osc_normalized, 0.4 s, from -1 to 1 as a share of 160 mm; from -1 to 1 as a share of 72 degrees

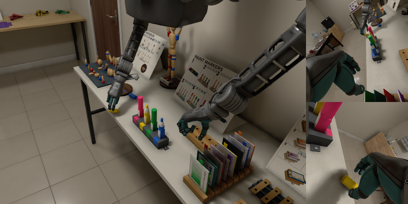R 100 -246 851, 14 -21 -97, 84 55 0, 50, tips 15 14 124, 24 79 126, 6 80 126, -10 40 66. L 140 330 1032, 0 0 -100, -26 97 0, 40, tips 15 -19 125, 24 -74 126, 6 -74 125, -10 -40 66. Base. Camera 683 706 1585, -57 -62 -54, -74 67 1

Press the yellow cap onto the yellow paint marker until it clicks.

[0.000, 0.000, -0.012, 0.000, 0.000, 0.000, 0.00, -0.001, 0.020, -0.005, 0.000, -0.016, 0.000, 0.000, -0.016, 0.000, 0.000, 0.000, 0.000, 0.000, 0.002, 0.000, 0.000, 0.000, 0.000, 0.16, 0.000, 0.000, 0.000, 0.000, 0.000, 0.000, 0.000, 0.000, 0.000, 0.000, 0.000, 0.000, 0.000, 0.000, 0.000]
